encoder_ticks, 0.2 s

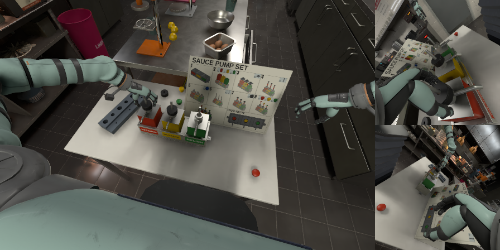R joints 35 69 -29 97 129 -86 -25, 440 -298 287, 0 0 -100, 26 97 0, 44, tips 12 11 105, 18 67 106, 3 67 106. L joints 57 76 -79 94 133 -45 -48, 444 295 187, -1 1 -100, -36 93 1, 55, tips 13 -5 105, 20 -73 106, 6 -73 105. Torso joints 385. Base. Head 14 57. Camera 69 17 702, 51 13 -85, 24 -97 0
2452,2835,1724,3156,3517,1068,1760,44,12,11,105,18,67,106,3,67,106,2699,2910,1149,3120,3560,1532,1502,55,13,-5,105,20,-73,106,6,-73,105,385,0,0,2048,2204,2696

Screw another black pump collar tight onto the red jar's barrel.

2453,2835,1723,3156,3517,1068,1760,44,12,11,105,18,67,106,3,67,106,2763,2954,1035,3222,3297,1740,1835,56,12,-5,105,20,-73,106,6,-73,105,384,0,0,2048,2202,2696
